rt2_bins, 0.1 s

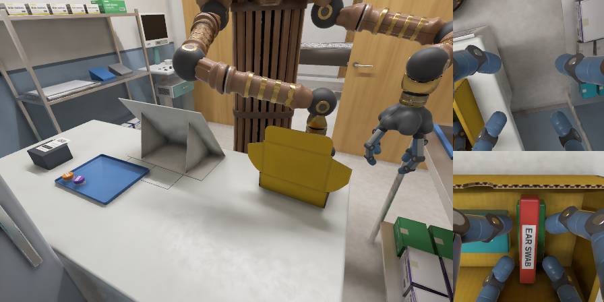R 607 136 41, 0 0 -100, 94 34 0, 58, tips 0 -39 179, 39 0 179, 0 39 179, -39 0 179. L 604 375 139, 0 0 -100, -21 98 0, 89, tips 0 54 179, 55 0 179, 0 -54 179, -55 0 179. Base. Camera 1256 -55 549, -85 -11 -52, -11 99 -4

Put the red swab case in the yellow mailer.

0 128 128 132 128 128 128 179 128 128 128 128 128 128 128 128 128 128 128 128 128 128 128 128 128 128 139 128 128 128 128 128 128 128 128 128 128 128 128 128 128 128
